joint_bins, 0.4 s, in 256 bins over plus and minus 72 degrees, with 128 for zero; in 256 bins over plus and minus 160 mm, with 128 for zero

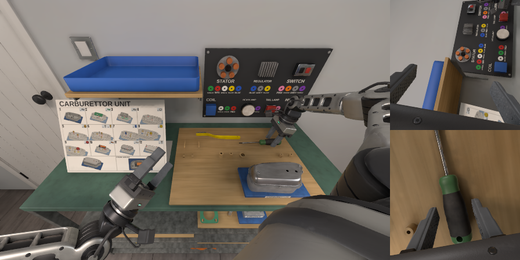R joints 79 84 -114 57 -58 61 -94, 326 -633 39, 11 16 -98, 83 -56 0, 50. L joints 78 23 -127 114 -84 -57 -136, 345 -102 230, 30 -91 30, 31 -20 -93, 110. Torso joints 481. Base. Head -33 40. Camera 111 -46 524, 64 -42 -64, -54 -84 0

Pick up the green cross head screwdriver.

125 126 127 126 132 126 126 116 128 128 128 128 128 128 128 255 128 128 128 128 128 128
